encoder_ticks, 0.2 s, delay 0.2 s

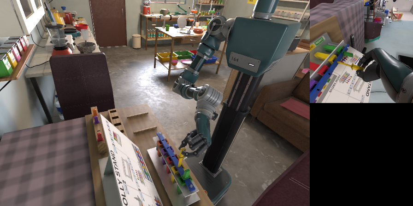R joints 25 9 -52 111 -4 -66 -33, 529 107 220, 76 -23 -61, 27 96 -3, 8, tips 15 35 124, 22 59 124, 4 59 123, -10 40 66, -21 39 59. Torso joints 847. Camera 851 315 673, -52 -62 -58, -79 61 6
2330,2154,1454,3311,1997,1297,1677,8,15,35,124,22,59,124,4,59,123,-10,40,66,-21,39,59,847

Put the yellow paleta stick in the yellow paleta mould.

2305,2163,1446,3276,1974,1352,1690,0,15,42,122,22,56,122,4,56,122,-10,40,67,-21,39,59,847
